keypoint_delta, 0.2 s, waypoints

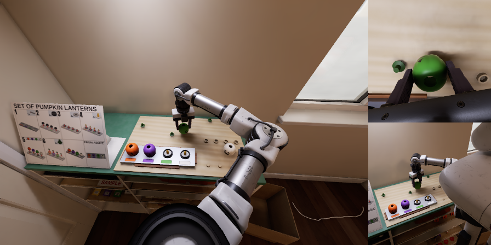R -3 501 500, 1 100 1, 98 -1 18, 57. Base. Camera 1452, 0 68 73, 100 0 0

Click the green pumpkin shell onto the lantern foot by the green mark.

R491476484508500513492500487 B500500500
